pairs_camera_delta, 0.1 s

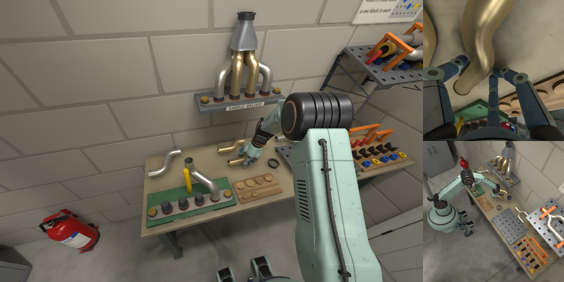R 188 119 842, -20 70 68, 46 68 -57, 34, tips 0 -58 146, 7 4 147, -7 4 147. Base. Head -14 45. Camera 1461, 0 -71 -70

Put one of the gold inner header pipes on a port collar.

position x=-2 y=+1 z=+6 rotation rx=+0.1 ry=+0.0 rz=+0.0 grip=-1 thumb thumb_x=+0 thumb_y=+0 thumb_z=+0 index index_x=-1 index_y=+0 index_z=-1 middle middle_x=+1 middle_y=+0 middle_z=+0 | base forward=+0 left=+0 turn_left=+0.0
